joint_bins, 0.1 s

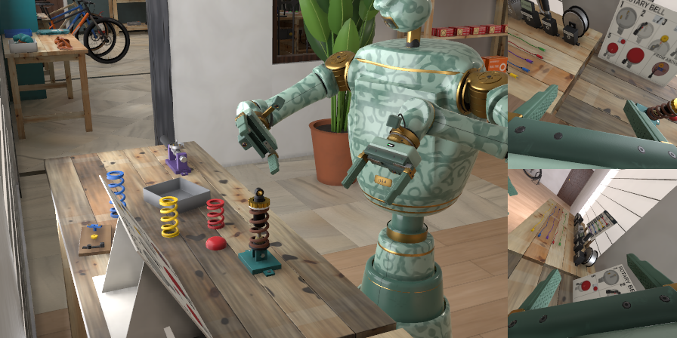R joints 66 25 -54 88 72 -32 131, 643 2 332, 62 77 -14, 52 -28 81, 110. L joints 73 56 -63 124 70 -92 -94, 540 231 272, 75 -7 -65, -10 -100 0, 110. Torso joints 386. Base. Camera 1531 946 745, -64 -69 -33, -73 68 -1

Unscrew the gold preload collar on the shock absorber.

132 122 124 119 147 102 140 255 128 128 128 128 128 127 128 255 128 128 128 128
